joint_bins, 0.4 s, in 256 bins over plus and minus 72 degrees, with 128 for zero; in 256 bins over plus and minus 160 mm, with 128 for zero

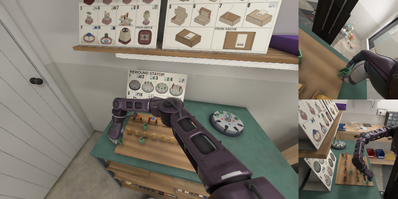R joints 83 -2 -105 58 129 -80 -103, 430 111 907, 0 0 -100, -91 41 0, 13, tips 13 21 105, 12 58 105, 6 36 62, -8 34 56, -18 33 50. Torso joints 686. Base. Head -7 39. Camera 136 -12 1418, 77 -10 -63, -13 -99 0

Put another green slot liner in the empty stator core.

128 128 128 128 128 128 128 15 128 132 128 129 125 128 128 128 128 128 128 128 128 128 128 128 128 128 128 128 128
